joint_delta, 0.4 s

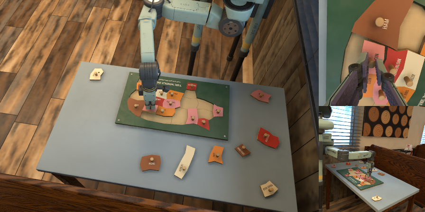R joints 97 94 -92 109 -87 87 -89, 577 -317 62, 0 0 -100, -98 -19 0, 12. Torso joints 605. Base. Camera 1175 -182 1069, -51 -8 -86, -16 99 0

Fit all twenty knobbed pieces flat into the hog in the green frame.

R501495491502491492502495 B500500500
